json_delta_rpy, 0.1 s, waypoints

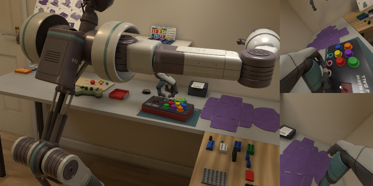R 714 -635 282, 0 1 -100, 99 -16 0, 119, tips 21 -14 152, 30 130 154, 6 130 155. L 670 -165 63, 0 1 -100, -51 86 1, 5, tips 24 -39 133, 27 -74 135, 9 -56 78. Base. Camera -881 -785 729, 83 43 -36, 48 -88 5

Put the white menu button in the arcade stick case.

{"right": {"position": {"x": -0.3, "y": 1.1, "z": 0.3}, "thumb": {"thumb_x": -0.1, "thumb_y": 0.1, "thumb_z": 0.0}}, "left": {"position": {"x": 0.5, "y": 0.5, "z": -7.3}, "rotation": {"roll": -0.8, "pitch": 0.0, "yaw": -0.4}, "grip": 0.00, "thumb": {"thumb_x": 1.4, "thumb_y": -9.4, "thumb_z": -3.8}, "index": {"index_x": 1.2, "index_y": 9.4, "index_z": -4.6}, "middle": {"middle_x": 0.0, "middle_y": 0.0, "middle_z": -0.1}}, "base": {"forward": 0.0, "left": 0.2, "turn_left": 0.0}}
